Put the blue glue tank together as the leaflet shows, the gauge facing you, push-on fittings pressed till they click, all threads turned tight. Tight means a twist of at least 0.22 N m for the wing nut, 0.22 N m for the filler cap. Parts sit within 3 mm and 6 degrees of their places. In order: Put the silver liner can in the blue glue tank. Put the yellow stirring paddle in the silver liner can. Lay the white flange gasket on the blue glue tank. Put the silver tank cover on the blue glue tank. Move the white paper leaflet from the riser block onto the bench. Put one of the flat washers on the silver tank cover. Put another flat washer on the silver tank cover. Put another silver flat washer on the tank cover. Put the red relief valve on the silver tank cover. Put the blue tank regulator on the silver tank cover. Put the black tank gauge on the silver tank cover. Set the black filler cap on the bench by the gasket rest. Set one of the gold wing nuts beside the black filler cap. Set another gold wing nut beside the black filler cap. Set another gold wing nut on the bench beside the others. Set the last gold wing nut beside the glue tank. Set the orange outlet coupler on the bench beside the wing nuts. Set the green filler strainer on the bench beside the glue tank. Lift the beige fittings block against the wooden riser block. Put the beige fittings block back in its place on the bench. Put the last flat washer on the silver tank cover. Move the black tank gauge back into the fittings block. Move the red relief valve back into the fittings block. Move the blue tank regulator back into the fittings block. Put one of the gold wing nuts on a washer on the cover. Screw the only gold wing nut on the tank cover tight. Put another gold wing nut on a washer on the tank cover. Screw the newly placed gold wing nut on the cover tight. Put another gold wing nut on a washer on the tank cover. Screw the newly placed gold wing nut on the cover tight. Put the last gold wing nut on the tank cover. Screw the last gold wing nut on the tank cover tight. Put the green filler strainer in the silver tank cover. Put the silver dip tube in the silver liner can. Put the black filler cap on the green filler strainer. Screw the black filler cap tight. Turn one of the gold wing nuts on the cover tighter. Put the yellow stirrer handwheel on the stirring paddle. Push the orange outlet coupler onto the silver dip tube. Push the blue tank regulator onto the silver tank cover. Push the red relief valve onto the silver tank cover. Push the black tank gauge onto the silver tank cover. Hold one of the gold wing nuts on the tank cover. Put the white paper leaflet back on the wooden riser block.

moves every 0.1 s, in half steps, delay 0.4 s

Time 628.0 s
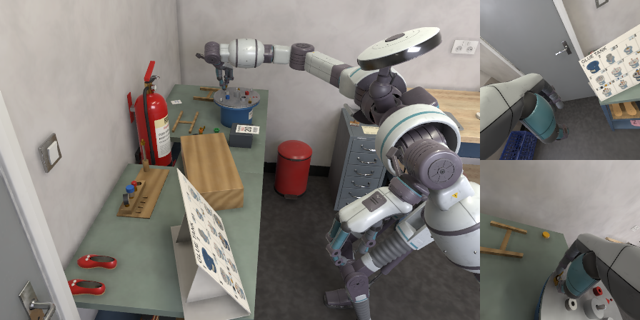C535 R487706741503600503562495579004t512541652i526575655m509554591e582653709 L564654395500600500595500532040t521473653i530412655m506412654e663685383

R502506495499518498500e483482489
R502506495499520498500
R502506495500520500500e483484489
R502506495500518500500
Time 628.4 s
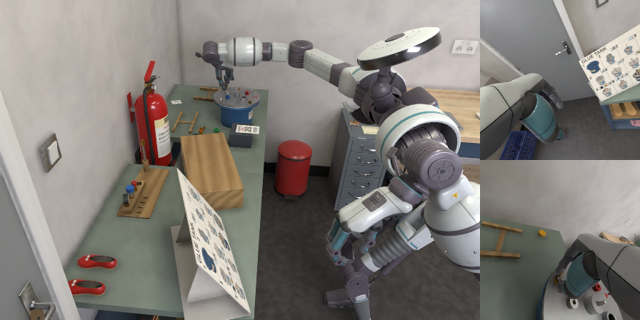C535 R487706741503600503568496573004t511541652i526575655m509554591e580649708 L564654395500600500595500532040t521473653i530412655m506412654e663685383

R502506495497520499500e477484487
R502506495497522499500e476480486
R502506495499524498500
R499500498500496500500e504506503
